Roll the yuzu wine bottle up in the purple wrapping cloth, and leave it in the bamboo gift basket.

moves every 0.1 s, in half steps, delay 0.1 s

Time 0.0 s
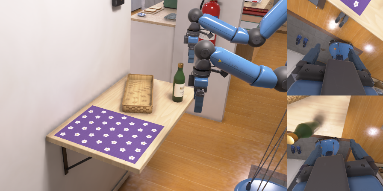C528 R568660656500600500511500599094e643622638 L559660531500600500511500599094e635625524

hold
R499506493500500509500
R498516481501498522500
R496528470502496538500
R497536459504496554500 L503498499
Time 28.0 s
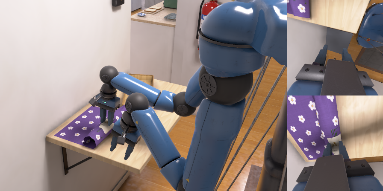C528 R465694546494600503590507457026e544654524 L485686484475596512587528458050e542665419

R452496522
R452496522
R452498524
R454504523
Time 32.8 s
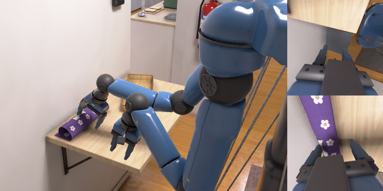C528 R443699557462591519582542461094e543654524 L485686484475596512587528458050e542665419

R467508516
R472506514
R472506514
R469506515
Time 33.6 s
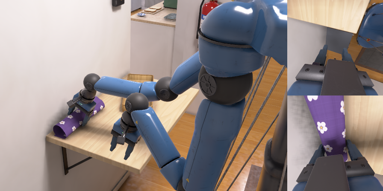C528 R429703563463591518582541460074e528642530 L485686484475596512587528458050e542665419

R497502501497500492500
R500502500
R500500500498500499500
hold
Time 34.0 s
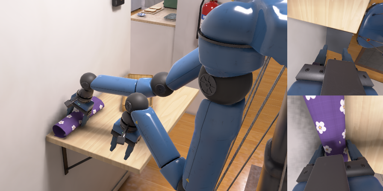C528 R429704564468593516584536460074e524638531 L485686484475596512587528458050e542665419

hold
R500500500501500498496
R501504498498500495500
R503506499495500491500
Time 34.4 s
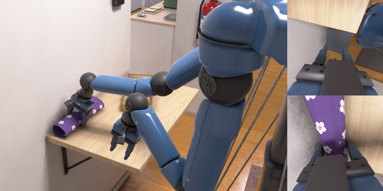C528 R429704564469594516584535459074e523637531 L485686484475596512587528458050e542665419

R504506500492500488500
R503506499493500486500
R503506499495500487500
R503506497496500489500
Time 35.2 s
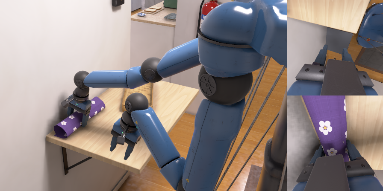C528 R430706563481598509588521457070e514625535 L485686484475596512587528458050e542665419

R500500500500500500490
R500498500500500500490
hold
R500500500500500500490
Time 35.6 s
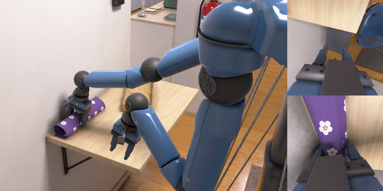C528 R430706563481598509588521457063e514625535 L485686484475596512587528458050e542665419

R503502499500500500490
R503502499500500500490
R500502500500500500490
hold
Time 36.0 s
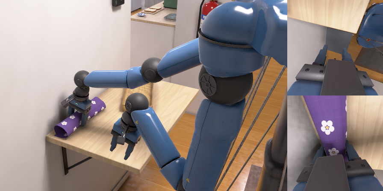C528 R430706563481598509588521457062e514625535 L485686484475596512587528458050e542665419

hold
R503500499
R505484498
R508464497
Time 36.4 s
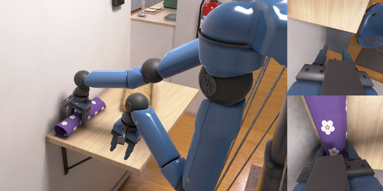C528 R430705563481598509588521457061e514625535 L485686484475596512587528458050e542665419

R509440495
R511428494
R512430492
R510444493
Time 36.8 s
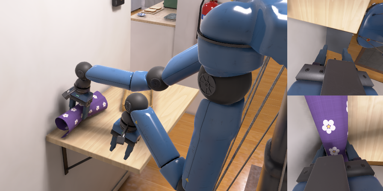C528 R432694562481598509588521457061e520633533 L485686484475596512587528458050e542665419

R506468496
hold
hold
hold
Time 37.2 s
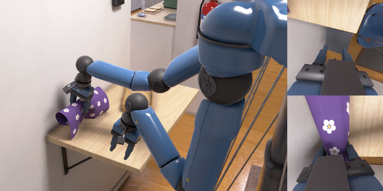C528 R433688561481598509588521457061e521635532 L485686484475596512587528458050e542665419

hold
hold
hold
R500496500
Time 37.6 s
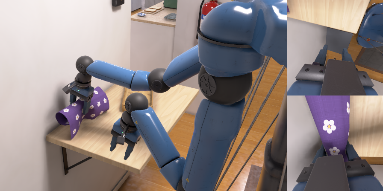C528 R433688562481598509588521457061e521634533 L485686484475596512587528458050e542665419

hold
hold
R511484505
R523468513
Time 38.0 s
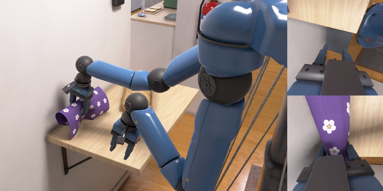C528 R433688562481598509588521458061e521634533 L485686484475596512587528458050e542665419

R540454527
R553446542
R559458558
R560474571
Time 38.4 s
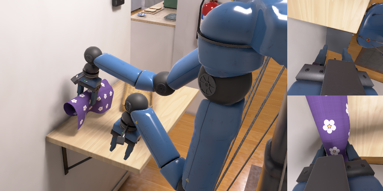C528 R443679569481598509588521458061e526639535 L485686484475596512587528458050e542665419

R558486579
R556494580
R557496578
R557494578
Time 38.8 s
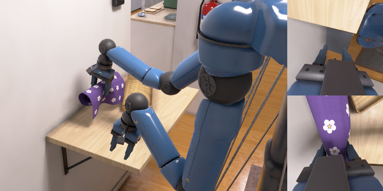C528 R455677587481598509588521458061e532642542 L485686484475596512587528458050e542665419

R557496578
R556496580
R556496580501498498500
R556496580
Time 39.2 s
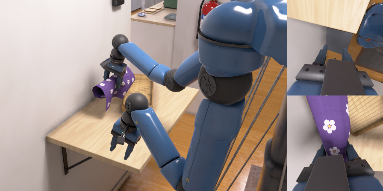C528 R468677605481598509588521458061e538642550 L485686484475596512587528458050e542665419

R557500578501488498500
R556506574500476496500
R552514563498466495500
R546518554499458493500
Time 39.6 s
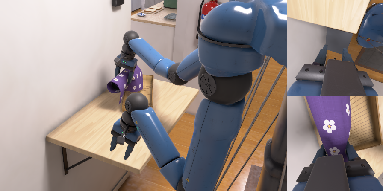C528 R480679622483598506594518470061e542639559 L485686484475596512587528458050e542665419

R535516540501460494500
R524510529500470496500
R515502516499482497500
hold
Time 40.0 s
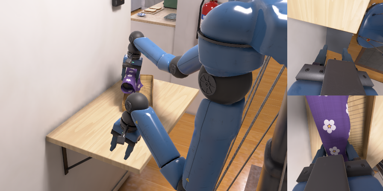C528 R487684631486599500599514495061e544634567 L485686484475596512587528458050e542665419

hold
hold
R501496498
hold
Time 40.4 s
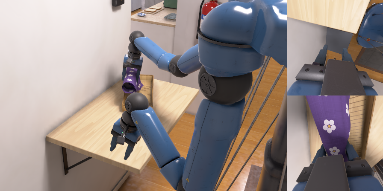C528 R487683631486599500599514497061e544633567 L485686484475596512587528458050e542665419

hold
hold
hold
hold
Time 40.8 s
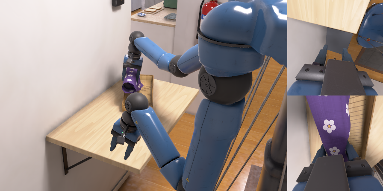C528 R487684631486599500599514496061e544633567 L485686484475596512587528458050e542665419

R505512498502500496500
R510530498501500494500
R521536498501500492500
R529534500501500492500
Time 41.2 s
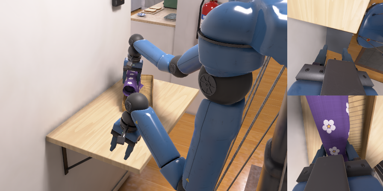C528 R489689631489599500599511496061e544634567 L485686484475596512587528458050e542665419

R537532497500500491500
R538526498500500491500
R531522499501500494500
R521520497500500496500
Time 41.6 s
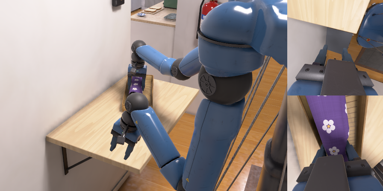C528 R496696631496600500600504496061e546636566 L485686484475596512587528458050e542665419

R517520497500500496500
R516520499500500496500
R516520499
R513516500501498498500
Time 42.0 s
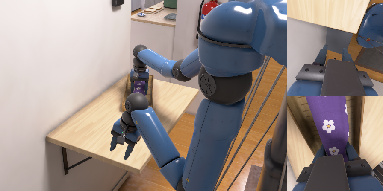C528 R500702630499600500600501496061e547637565 L485686484475596512587528458050e542665419

R509508500
hold
hold
hold
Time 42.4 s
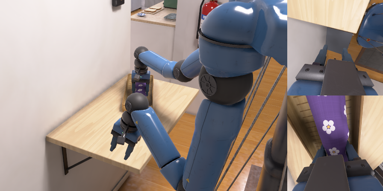C528 R501704630499600501600501497061e548638565 L485686484475596512587528458050e542665419

hold
R503500499
R503500499498502499523
hold
R501498498501500498500
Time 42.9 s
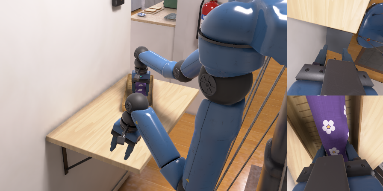C528 R502704630499600500600501497061e548638565 L485686484475596512587528458050e542665419

hold
hold
hold
R500496500
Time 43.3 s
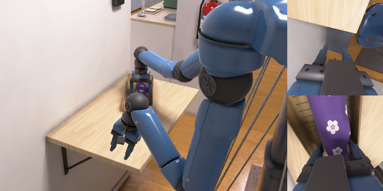C528 R502704630500600500600500497084e548638565 L485686484475596512587528458050e542665419

R500476500
R500450500
R502430501
R505418498499500502500
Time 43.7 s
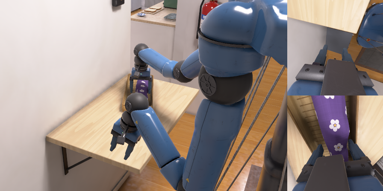C528 R502698630500600500600500497084e548638565 L485686484475596512587528458050e542665419

R520418489501500507500
R540426481506500511500
R558438474511500518500
R570450468513500524500
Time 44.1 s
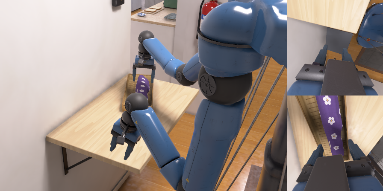C528 R506680628495600503600505497084e552643562 L485686484475596512587528458050e542665419

R564462470514500522500
R549472479514502517500
R525486487508502510500
R506496496
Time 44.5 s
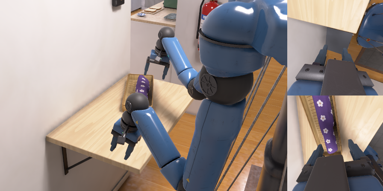C528 R519671622479597514598521498084e565653552 L485686484475596512587528458050e542665419

hold
hold
hold
hold
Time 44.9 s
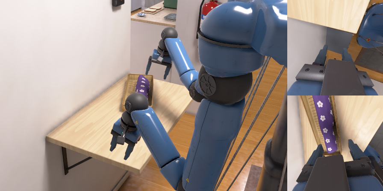C528 R520671622478596515597523498084e566654551 L485686484475596512587528458050e542665419

hold
hold
hold
hold
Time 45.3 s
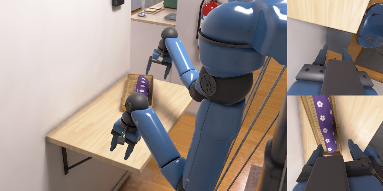C528 R520671622478596515597523498084e566654551 L485686484475596512587528458050e542665419

hold
hold
hold
hold
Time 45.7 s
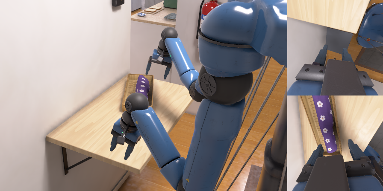C528 R520671622478596515597523498084e566654551 L485686484475596512587528458050e542665419

hold
hold
hold
hold
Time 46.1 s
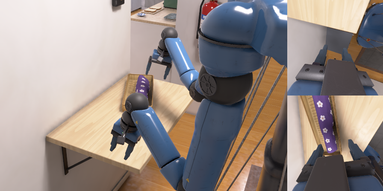C528 R520671622478596515597523498084e566654551 L485686484475596512587528458050e542665419

done
